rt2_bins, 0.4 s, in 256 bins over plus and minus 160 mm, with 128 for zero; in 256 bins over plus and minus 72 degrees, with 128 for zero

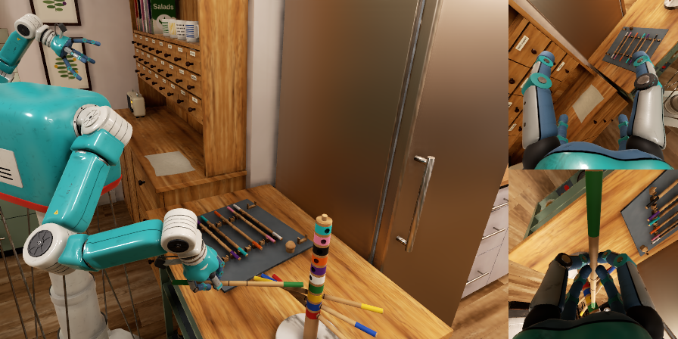R -67 -621 1037, 41 -8 -91, 83 -38 41, 13, tips 0 -13 123, 14 0 123, 0 14 123, -12 0 123. L 359 146 1455, 43 -72 -55, -80 -59 14, 126, tips 0 73 123, 73 0 123, 0 -73 123, -73 0 123. Base. Camera -629 -966 1628, 84 36 -41, 40 -91 2

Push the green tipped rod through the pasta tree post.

0 130 124 128 128 128 128 255 128 128 128 128 128 128 128 128 128 128 128 128 128 128 128 128 128 128 0 128 128 128 128 128 128 128 128 128 128 128 128 128 128 128
